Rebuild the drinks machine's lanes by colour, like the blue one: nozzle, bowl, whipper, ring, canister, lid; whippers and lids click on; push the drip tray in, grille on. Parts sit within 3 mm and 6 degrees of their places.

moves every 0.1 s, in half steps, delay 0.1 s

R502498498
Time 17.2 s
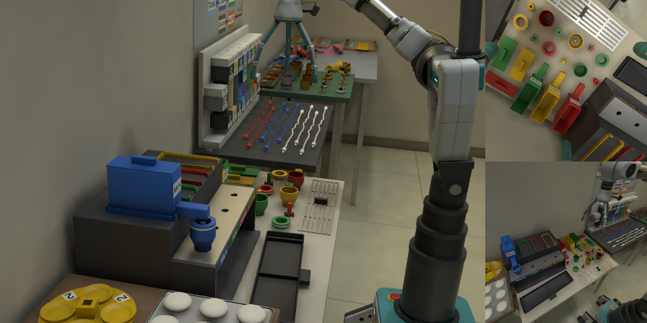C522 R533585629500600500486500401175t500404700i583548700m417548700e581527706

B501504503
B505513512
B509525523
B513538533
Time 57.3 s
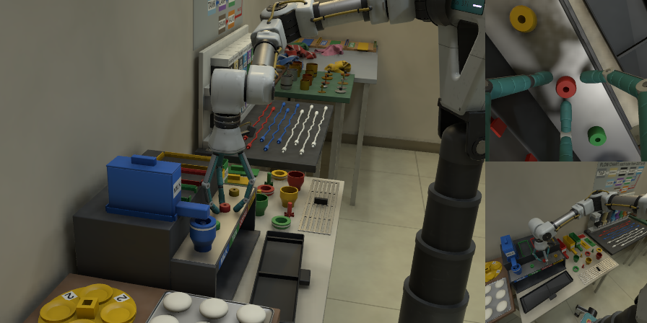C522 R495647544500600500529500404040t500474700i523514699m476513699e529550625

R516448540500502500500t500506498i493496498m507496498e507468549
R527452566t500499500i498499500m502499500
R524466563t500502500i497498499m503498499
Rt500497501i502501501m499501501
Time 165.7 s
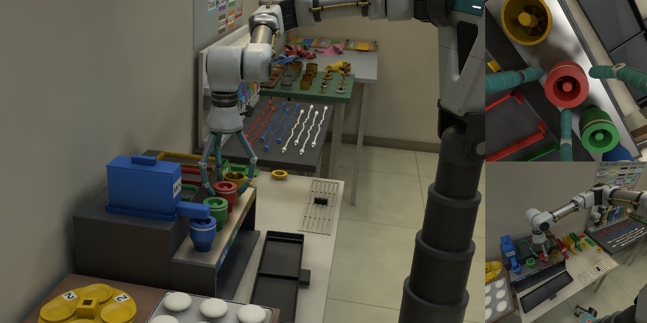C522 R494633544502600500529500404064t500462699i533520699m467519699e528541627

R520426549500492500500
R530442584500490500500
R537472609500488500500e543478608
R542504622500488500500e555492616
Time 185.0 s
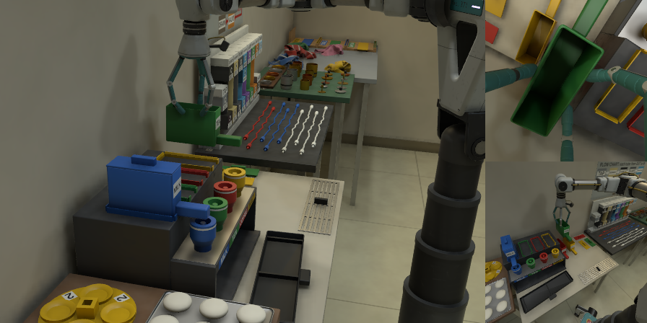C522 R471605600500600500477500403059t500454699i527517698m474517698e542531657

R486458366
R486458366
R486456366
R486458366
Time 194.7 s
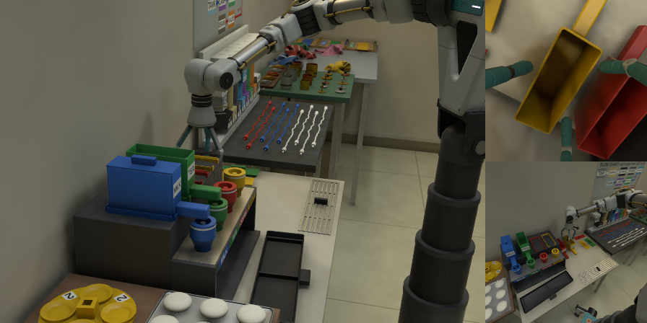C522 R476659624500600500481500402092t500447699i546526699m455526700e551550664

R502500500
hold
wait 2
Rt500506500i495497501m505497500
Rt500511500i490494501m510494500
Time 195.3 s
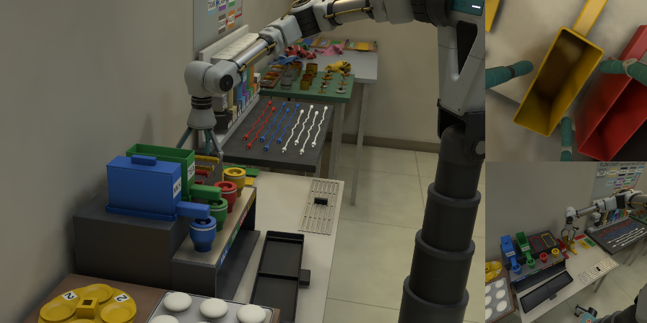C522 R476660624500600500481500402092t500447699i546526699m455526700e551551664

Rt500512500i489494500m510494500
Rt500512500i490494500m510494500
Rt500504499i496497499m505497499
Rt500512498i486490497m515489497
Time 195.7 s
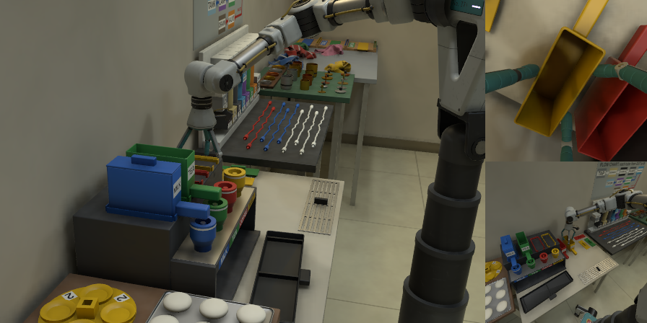C522 R476660624500600500481500402073t500457700i536522700m463523700e551551664

Rt500521495i476484493m524483493
Rt500524495i475483493m523483494
Rt500525495i483483495m517484495
Rt500523496i490483497m512482496
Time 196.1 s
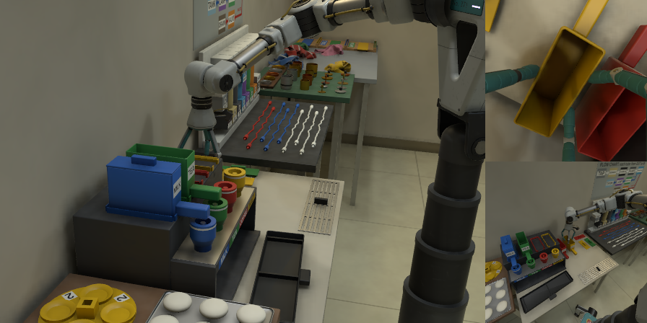C522 R476661624500600500481500402060t500457699i525520698m473521698e551551664

Ri492481497m510481496
Rm510480496
Ri493480496m509480496
hold
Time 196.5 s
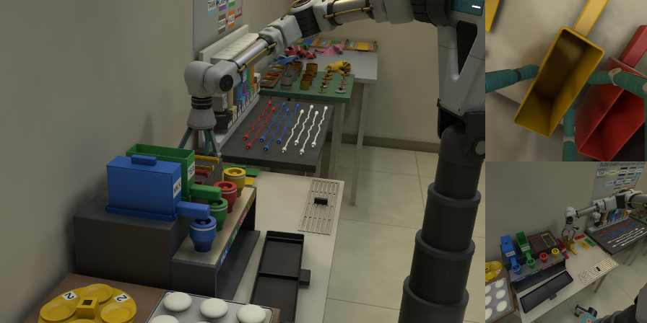C522 R476661624500600499481500402059t500457699i525519698m474520698e551551664

R502492498i494481496m507480496
R504472497
R504446497i495481496m506480496
R502412500i496481497m505481497e506460519
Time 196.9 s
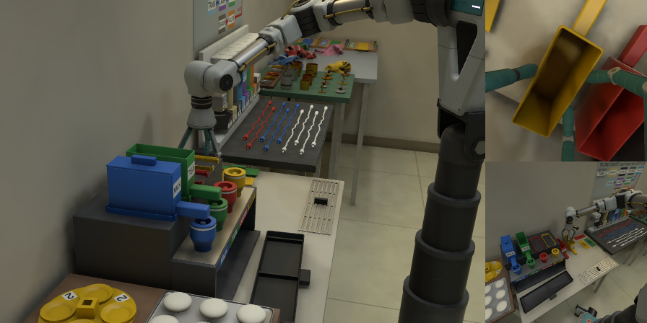C522 R476660624500600500481500402059t500455699i526518698m474518698e551550664

R502384498
R501368496500502500500t500526495i497481497m504481497
R504360487i498481497m503480497
R501360475
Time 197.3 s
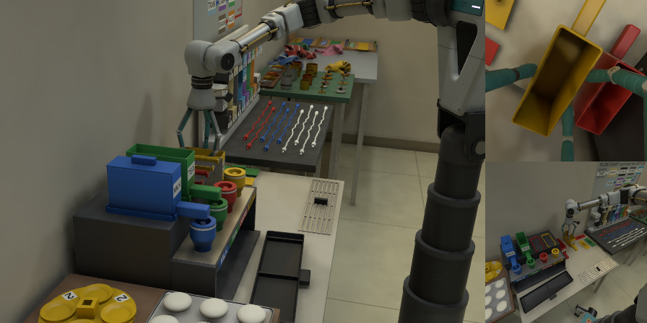C522 R475641624500600499481499402059t500454699i527516698m474517698e554541669

R500364459502502500500
R498374437
R496386417502502498500e465468468
R495402399500502498500e457468457
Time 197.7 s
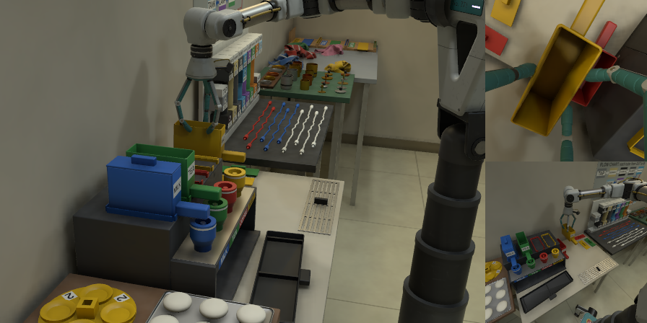C522 R475621619499600500480500402059t500453699i527516698m474517698e553537669

R493414387
R495426379500502500500
R494432375
R494438373500502500500
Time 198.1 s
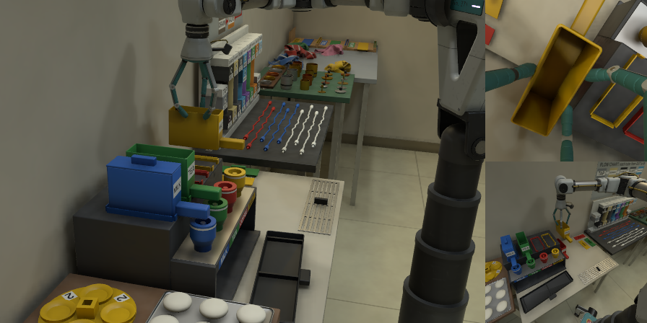C522 R474607602500600500478500402059t500453699i527516698m474517698e545532660

R493444371500502500500e445480417
R494464373e449486414
R495488381500502500500e455496417
R497516411e470510439
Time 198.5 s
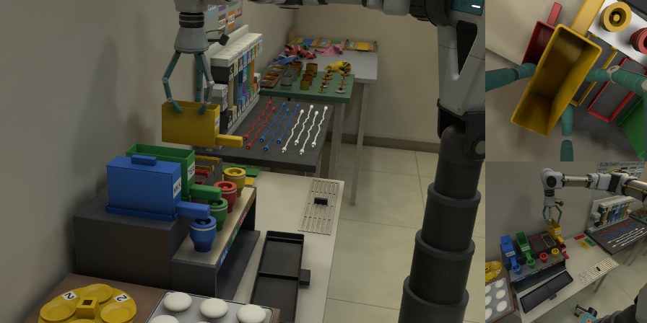C522 R472598581500600500477500403059t500453699i527516698m474517698e535529647

R500534445e483516463
R502532477
hold
hold
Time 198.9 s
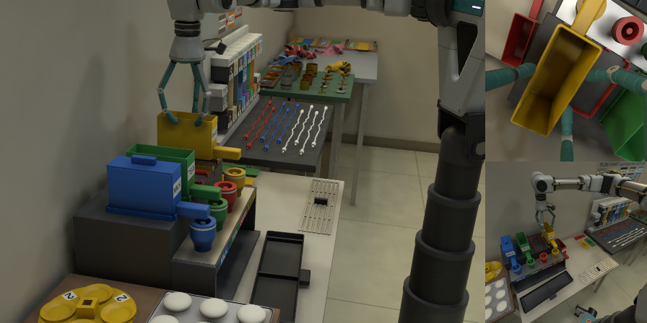C522 R471602569500600500477500403059t500453699i527516698m474517698e531531639

R504498497
hold
hold
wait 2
R499498496502502498500
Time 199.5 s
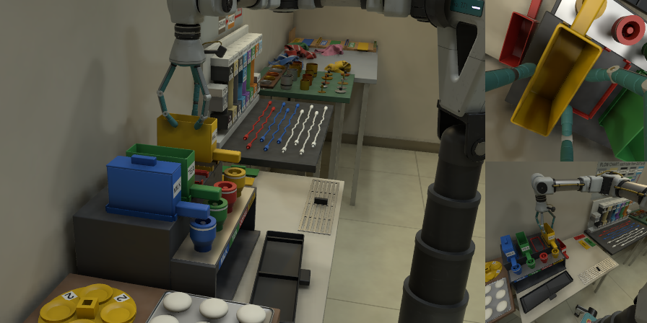C522 R471603569500600500477500403059t500453699i527516698m474517698e531531639

R499500494501504496500
R499504494
R501506494
R502506498500500498500
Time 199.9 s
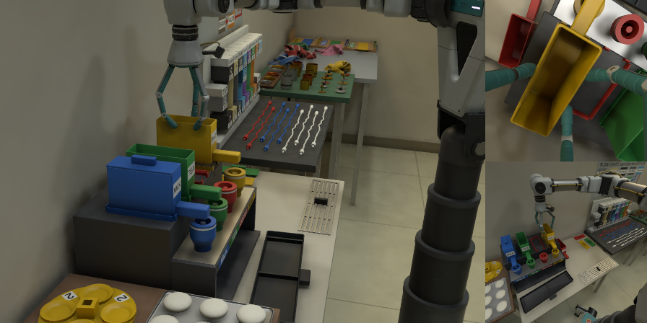C522 R470604568502600500475501403059t500453699i527516698m474517698e531531637

R502508500
R502508500
R504510497
R504508497
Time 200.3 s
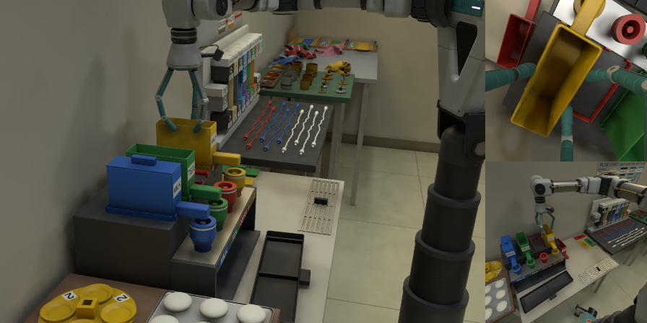C522 R470606568503600500475500403059t500453699i527516698m474517698e530532637

R504508497i497483497m502482497
R504508497
R502508498
R502506498
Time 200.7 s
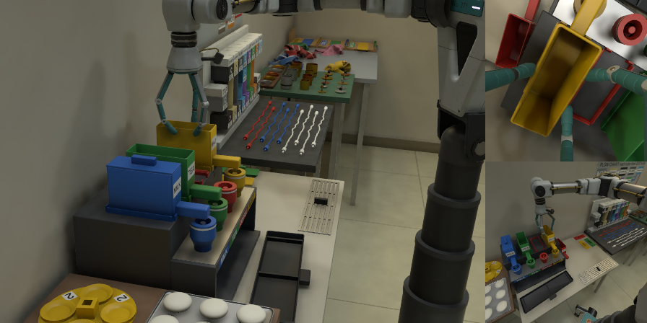C522 R471608568503600500475501403060t500453699i527516698m474517698e530533637

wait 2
Rt500514498i498493499m502493499
Rt500501500i500501500m500500501
Rt500499500i501500500m499500500
R504500499t500499500i502501500m498500500
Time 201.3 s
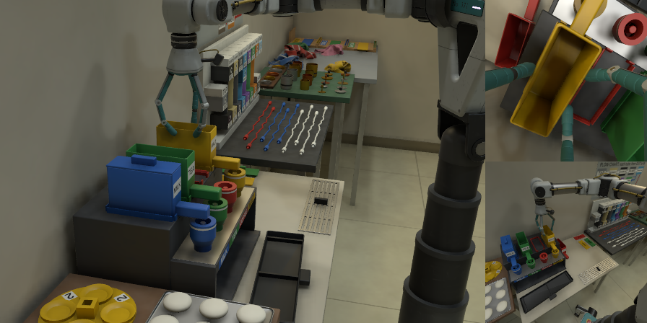C522 R470608568503600500475501403062t500451699i527517698m474518698e530533636

Rt500499500i503500500m497500500
Rt500498500i503501500m496501500
Rt500492501i512506501m486507501
Rt500491500i515508501m480510501
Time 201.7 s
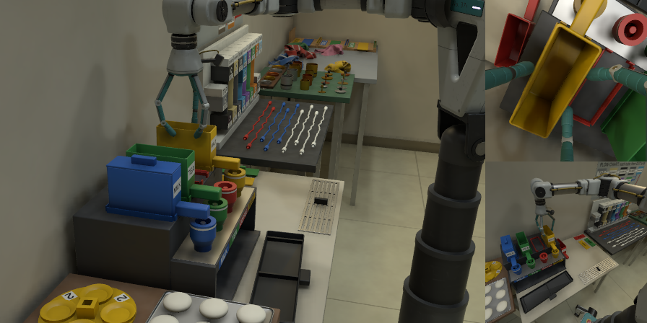C522 R471609568503600500475501403067t500449699i530518698m471519698e530534637

Rt500495500i513507501m486507501
Rt500501500m495502500
R502486500t500504500
R502464502498498500500t500504500i501501500
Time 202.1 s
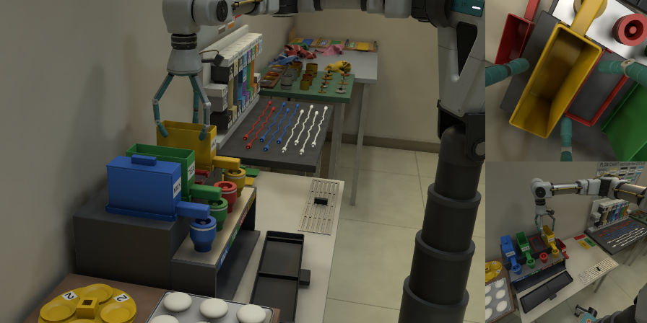C522 R471609568503600500475501403094t500443699i545525699m455527699e531534637

R504448520493496503500t500504500
R510446553483494505500
R515462589477492507500
R516488617473492507500e575502626
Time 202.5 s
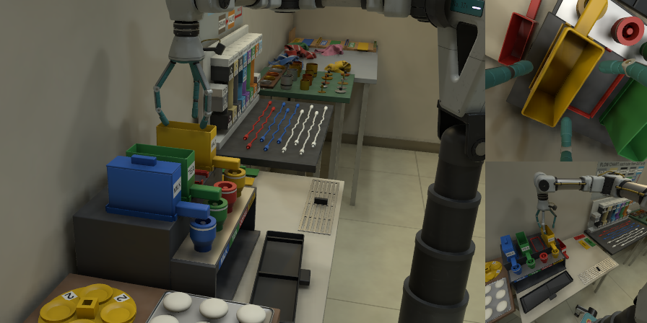C522 R471602573501600494478495403092t500447699i545526699m455526699e533532642

R516514627473490507500
R516536625471490508500
R514560605477492507500
R512588575
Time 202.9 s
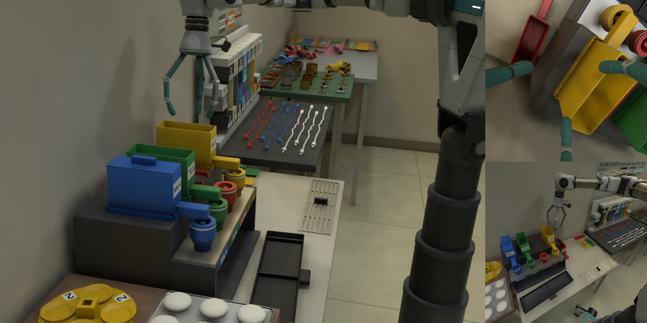C522 R473604592497598478484478404091t500448699i545526699m455526699e546533662

R508608541494498503500
R505622515
R503628504e500542492
R504630499e495544485
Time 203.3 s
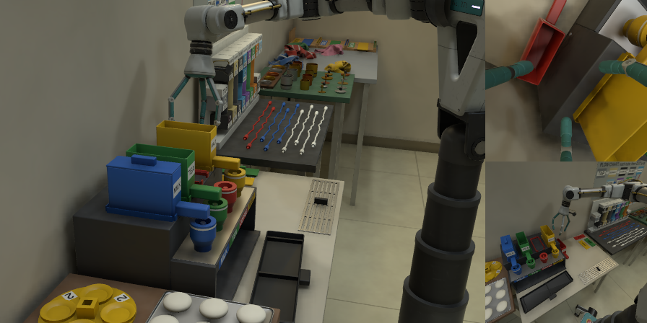C522 R474622599496596474485474405091t500448699i545526699m455526699e553539669

R504628499e492544481
R504626499e492546479
R504612499
R504590499
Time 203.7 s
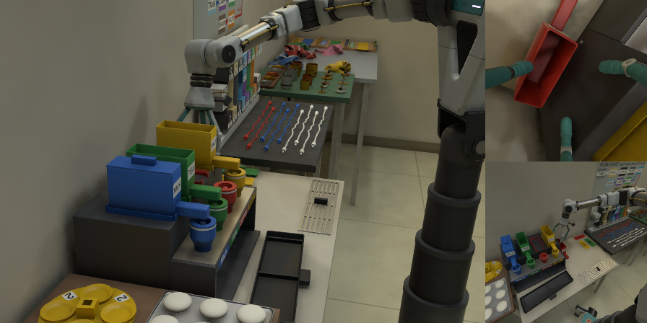C522 R474644599497597474485474405091t500448699i545526699m455526699e552546666

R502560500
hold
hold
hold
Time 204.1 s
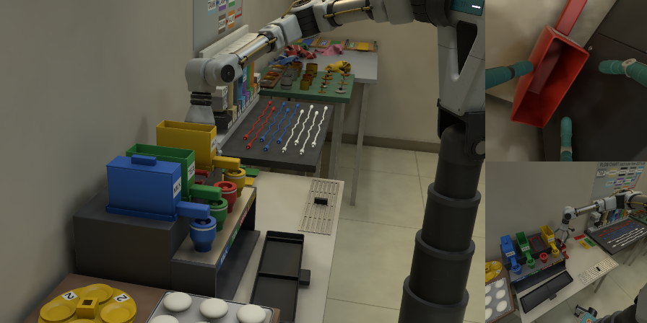C522 R474654600496597474485474405091t500448699i545526699m455526699e551551663

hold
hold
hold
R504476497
